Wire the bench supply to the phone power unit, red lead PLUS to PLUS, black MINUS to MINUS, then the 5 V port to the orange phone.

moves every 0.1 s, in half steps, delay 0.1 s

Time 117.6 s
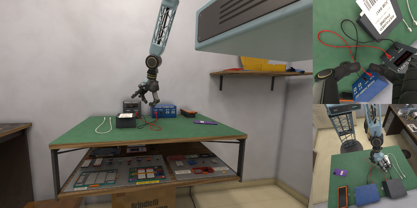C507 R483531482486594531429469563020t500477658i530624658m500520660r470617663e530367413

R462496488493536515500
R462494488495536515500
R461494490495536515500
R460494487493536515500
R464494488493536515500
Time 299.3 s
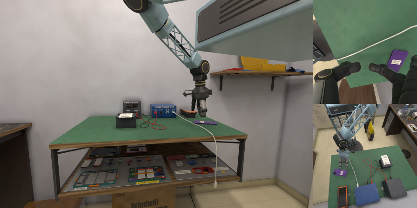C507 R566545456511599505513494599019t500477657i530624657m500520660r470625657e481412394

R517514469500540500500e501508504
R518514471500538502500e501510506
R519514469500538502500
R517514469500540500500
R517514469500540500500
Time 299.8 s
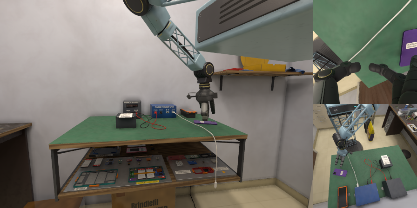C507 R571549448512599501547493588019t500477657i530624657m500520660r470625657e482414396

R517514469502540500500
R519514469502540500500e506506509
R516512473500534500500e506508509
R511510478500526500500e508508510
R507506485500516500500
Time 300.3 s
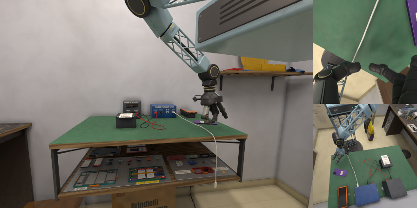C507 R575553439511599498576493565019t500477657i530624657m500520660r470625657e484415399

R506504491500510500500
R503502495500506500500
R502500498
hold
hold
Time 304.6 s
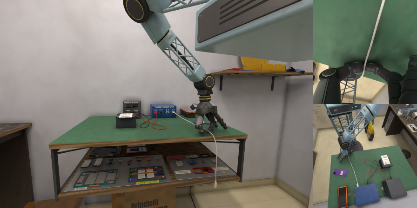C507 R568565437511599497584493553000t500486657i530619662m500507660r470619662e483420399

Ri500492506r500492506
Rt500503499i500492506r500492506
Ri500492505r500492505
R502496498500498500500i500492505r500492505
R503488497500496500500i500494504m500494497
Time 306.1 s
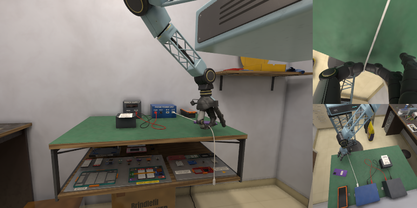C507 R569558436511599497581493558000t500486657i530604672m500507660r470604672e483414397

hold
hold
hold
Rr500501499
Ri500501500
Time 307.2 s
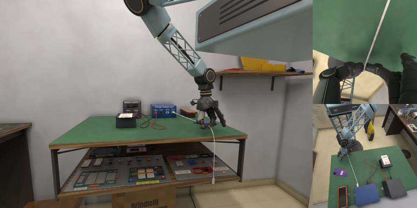C507 R569558436511599497581493558000t500486657i530606671m500507660r470605671e483414397

R499508506512508511500t500496500i500514490m500507499r500516489
R498510510514508511500t500495501i500516489m500509500r500517487e509506514
R496508509512508511500i500512491m500509500r500512491e504510509
R496506507510506508500i500507494m500505500r500506495e503510507
R497504503t500499500m500502500e503504505
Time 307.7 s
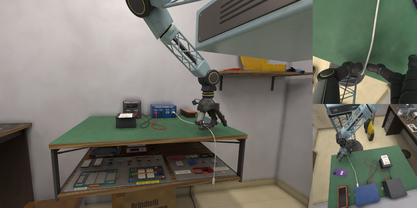C507 R568560438504600505585494552010t500482658i530621660m500515660r470622659e484415399

R500504502503502503500
Rr500503498
hold
Rr500503497
Rr500501499
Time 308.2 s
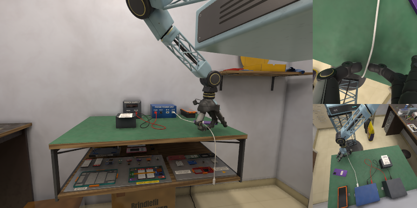C507 R567561438501600509586494550013t500481658i530625657m500517660r470624657e485415400

hold
hold
R501498504
R503496507
R504494511
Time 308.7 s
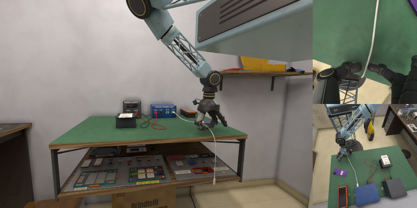C507 R567560439501600509586494550013t500481658i530625657m500517660r470625657e485415401

R501492513500502500500
R496488518498504500500
R491484521498506500500
R489482522496506499500e501480496
R489482522497506497500e501480494
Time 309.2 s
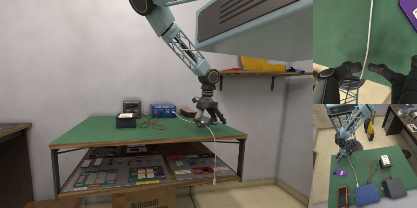C507 R566557444502600507588495547013t500481658i530625657m500517660r470625657e487411401

R490486516498506498500e512472503
R493490513498504500500e518462510
R496492507e529458518
R497496505e531460519
R500498502500502500500e522472513
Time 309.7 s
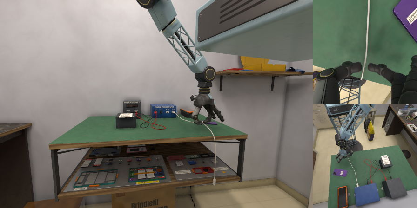C507 R565554447503600506589495545013t500481658i530625657m500517660r470625657e491404403

hold
hold
R498500500
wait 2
Rt500503500m500497500
Rt500505500m500495500
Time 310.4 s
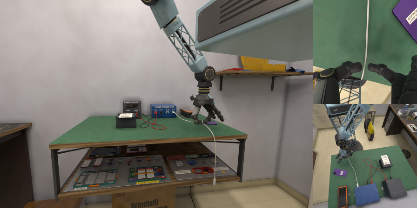C507 R565554447503600505590495544012t500481658i530625657m500517660r470625657e493400405

hold
Rt500504500m500495500
Rt500504500m500495500
Rm500495500
Rt500504500m500496500
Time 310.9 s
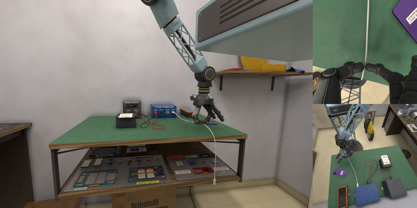C507 R565554447503600505590495544000t500487658i530625657m500510660r470625657e493400405

Rt500504500m500495500
Rt500504500m500495500
Rt500505499m500494499
Rt500503498i500499501m500495497r500499501
Rt500505496i500494505m500492495r500493506
Rt500506496i500493506m500491494
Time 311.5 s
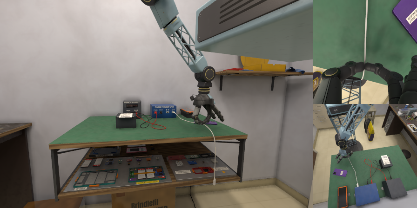C507 R565554447503600505590495544000t500488660i530624657m500508662r470624657e493400405

Ri500492506r500493506
Ri500492506r500492506
R505500495500498500500i500492506m500490494r500492506
R509498488i500492505r500492506
R513496478500498500500i500492505r500492505
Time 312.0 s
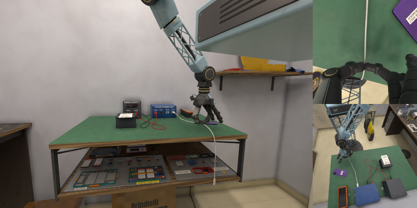C507 R565554446503600505589495545000t500488659i530612666m500508662r470613667e494400405

R516494473500498500500i500492505r500492505
R521496468500496500500i500492505r500493504
R527496461t500506496i500492505r500493504e498506500
R529496459i500492504
R525496469498498498500r500495502
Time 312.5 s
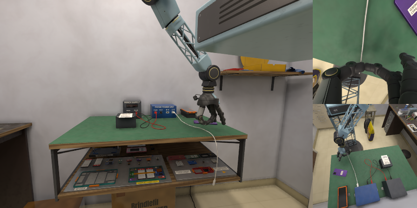C507 R569553440503600506588495547000t500490659i530602673m500507661r470603673e494400405

R527498471498496498500
R531500468t500504497m500494496e502512509
R534500464i500502499e504518511
R536502465498498500500t500505497i500503499r500502499e505518513
R536502465t500503499i500502499m500496498r500501500e509518516
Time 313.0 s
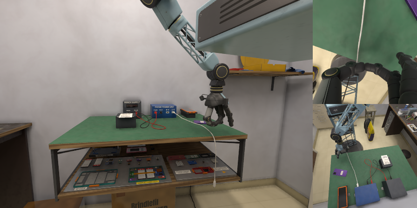C507 R577553431504600505587494548000t500489658i530597675m500508661r470598675e494403407

R536502465498498500500t500502499i500506497m500497498r500505497e507520516
R529500471i500507496r500507496
R521500478500498500500t500502498i500509495r500508495
R515500487i500507496r500507496
R510502492m500497498r500505497
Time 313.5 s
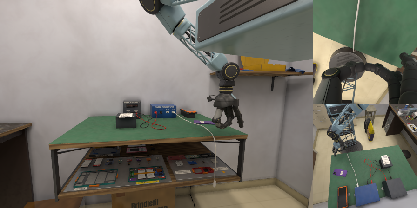C507 R584553424504600505586495550000t500489658i530605671m500508661r470605671e496407410

R505500495498500500500t500501499i500503498
Rr500502499
hold
Rm500498498
R498500502
R489494512t500498499i500503498m500501499r500503498
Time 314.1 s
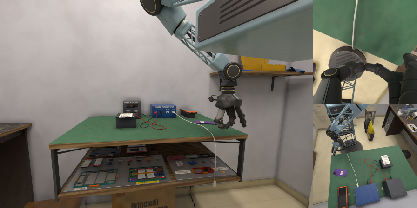C507 R586553422504600504586495550000t500489658i530610668m500508660r470610668e497407410

R477488524502500500500t500493500i500510493m500507500r500509493e488482481
R461482537t500490500i500513490m500511500r500513490
R452480545502500500500i500512491r500512491
R450484553m500505500e493460476
R454492553502502500500t500498500e490476479
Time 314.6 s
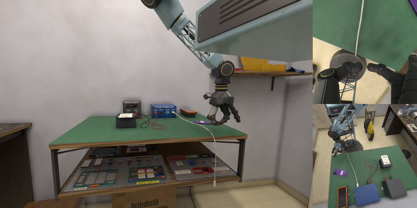C507 R577549431503600505586494550015t500480658i530623658m500518660r470624658e494399405

R454500552502504500500e495488487
R459504548500504500500e494494491
R469506538t500501500m500499500
R478504526500502500500
R486502516
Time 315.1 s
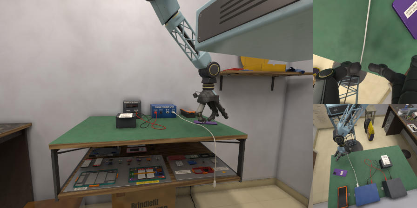C507 R567550443504600505588494548016t500479658i530625657m500519660r470625657e493397403

R492500510
hold
hold
hold
R500506498t500503500m500497500
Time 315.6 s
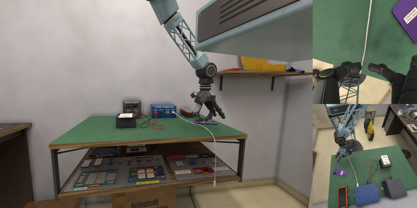C507 R566550444504600505588494547015t500480658i530625657m500518660r470625657e493397402

R498510500t500504500m500495500
R498516500t500504500
R498518500t500504500m500495500
R498520498t500504500m500495500
R498520498m500495500
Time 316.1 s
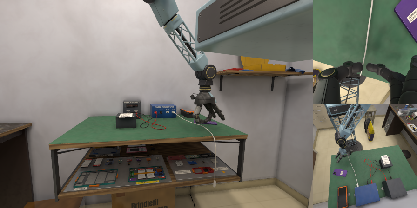C507 R565553444504600505588494548006t500484658i530625657m500513660r470625657e493399403

R498516498t500504500m500495500
R498510500t500504500e498514502
R498506500t500504500e496510499
R498504500t500500499m500498499e498506500
Rt500501499i500496503m500496498r500497502e500502500
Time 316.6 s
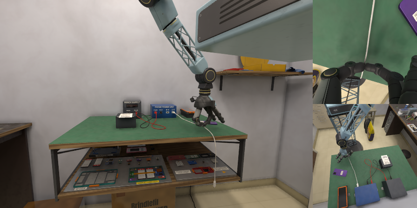C507 R565557444504600505588494547000t500488658i530625657m500508661r470625657e492403404

Ri500494505r500495504
Ri500493506m500496498r500493505
Ri500492506r500492506
Ri500493505
Rr500495504
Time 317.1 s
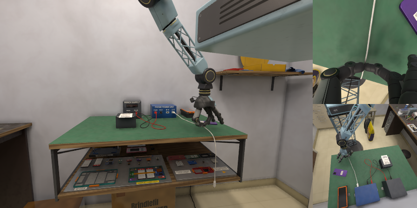C507 R565557444504600506588494547000t500488658i530616664m500507660r470616663e492403404

Ri500496503r500495504
hold
hold
R502502500
R502506500
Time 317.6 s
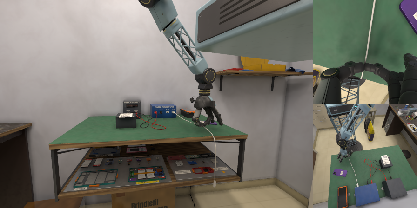C507 R565557444504600506588494548000t500488658i530611668m500507660r470611668e492403404

R502510502
R502514502
R502516500
R502516500
R502514502
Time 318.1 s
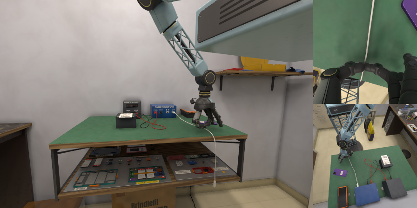C507 R565560444504600505588494548000t500488658i530611668m500507660r470611668e492406406

R502514500e497518503
R502512500e499516504
R500510500e498512502
R500506500
R500504500
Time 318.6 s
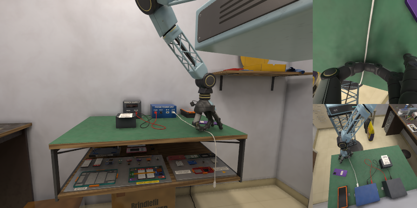C507 R565563445504600505588494548000t500488658i530611668m500507660r470611668e492409407

hold
hold
hold
hold
hold
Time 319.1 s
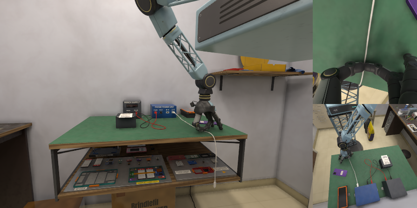C507 R565564445504600505588494548000t500488658i530611668m500507660r470611668e492409407

R500494500
R498490500t500500499i500502498m500499499r500502498
R498484498t500497500i500508494m500505500r500508494
R500482498t500494500i500513490m500509500r500513490
R500484498
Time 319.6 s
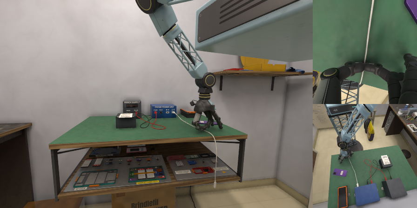C507 R565561444504600506588494547000t500486658i530615665m500509660r470615665e492406406

R500490498i500507494m500506500r500507494
R500494500
R500494500
hold
hold
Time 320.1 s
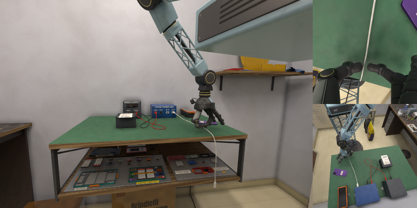C507 R565559444504600506588494547011t500482658i530624657m500516660r470624657e492404405

hold
hold
R500502500t500503500m500499500
Rt500506500m500495500
R500504500
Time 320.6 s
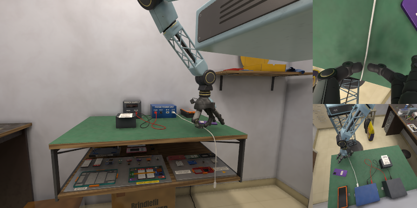C507 R565559444504600506588494548009t500483658i530624657m500516660r470624657e493404405

Rt500505500m500495500
Rt500504500m500495500
Rt500504500m500495500
R500500500t500504500m500495500
Rt500504500m500494500
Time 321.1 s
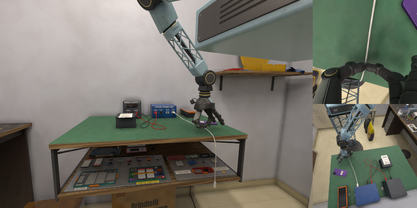C507 R565560444504600506588494548000t500489658i530624657m500510661r470624657e492405405

Rt500502499m500497499
Rt500503497i500499501m500494496r500499501
Rt500507495i500494505m500490493r500495505
Rt500508495i500493506m500487492r500493506
Ri500492506r500492506
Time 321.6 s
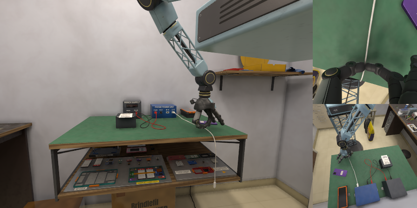C507 R565560444504600506588494548000t500489659i530620661m500509661r470621660e492405405

Rt500508495i500492506r500492506
Ri500492506r500492506
Ri500492505r500492505
Ri500492505r500492505
R502498500i500492505r500492505
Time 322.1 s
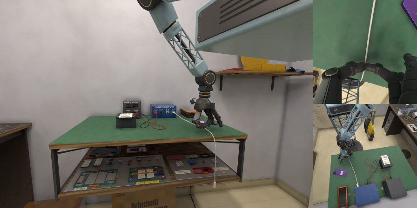C507 R565560444504600506588494548000t500489659i530608669m500509661r470608669e492405405

R504494499i500492505r500492505e498500498
R509488498i500492505r500492505e500496498
R509486496i500492504r500493503e502492498
R509486496r500496502e506490501
R509488496r500497501e504492501
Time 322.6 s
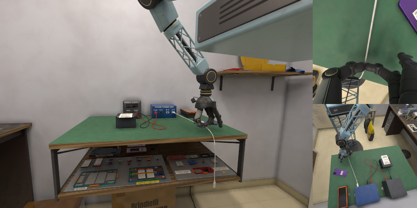C507 R567557444504600506588494548000t500489659i530597675m500509661r470597675e493403405

R507490495i500497501r500497501e504494501
R507492495e502496500
R505494495
R505496495
hold
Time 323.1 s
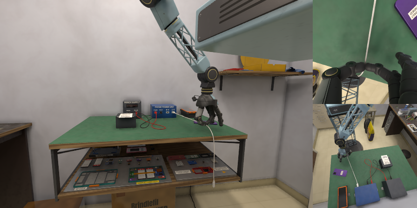C507 R568555444503600506588494548000t500489659i530594676m500509661r470594676e493402405

hold
hold
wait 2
Rt500507496m500489494
R504500493t500506496m500490494
R506500491m500491495
